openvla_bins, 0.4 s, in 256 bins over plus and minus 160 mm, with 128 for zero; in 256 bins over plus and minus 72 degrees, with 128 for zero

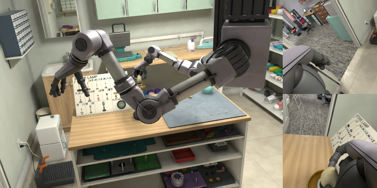R -15 -93 1739, 1 100 5, -95 -1 31, 15, tips 15 25 108, 23 66 109, 5 44 68, -11 40 60, -27 38 55. L -256 -5 961, 8 91 41, 94 7 -34, 96, tips 15 12 123, 26 -105 124, 5 -106 125, -16 -106 122, -40 -102 103. Base. Camera 901, -8 -91 -41

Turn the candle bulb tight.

128 128 129 134 202 161 0 128 130 127 128 126 127 128 128 126 128 129 126 128 129 126 128 128 128 128 128 128 255 128 128 128 128 128 128 128 128 128 128 128 128 128 128 128 128 128 128
